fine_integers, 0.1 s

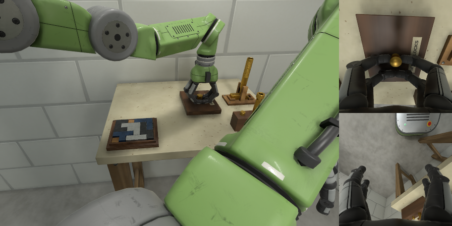R 394 -237 106, 0 0 -100, 0 100 0, 126, tips 18 -74 147, 18 74 147, -18 74 147, -18 -74 147. L 631 68 23, -1 0 -100, 75 -66 0, 16, tips 18 16 131, 18 -16 130, -18 -6 130, -18 6 130. Base. Camera 112 -220 383, 62 53 -58, 65 -76 0
39358,-23663,10614,-2,-31396,-13,12610,1842,-7382,14668,1842,7363,14674,-1842,7363,14674,-1842,-7364,14674,63085,6756,2254,28629,12886,-101,1610,1831,1591,13062,1842,-1619,13035,-1842,-574,12961,-1842,590,12977,0,0,0

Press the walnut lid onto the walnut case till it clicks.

39324,-23657,10628,0,-31398,-9,12610,1842,-7381,14668,1842,7362,14674,-1842,7362,14674,-1842,-7362,14674,62031,6977,3663,28168,13881,-112,110,1832,876,12664,1842,-436,12525,-1842,265,12516,-1842,-231,12531,-1,-2,-2
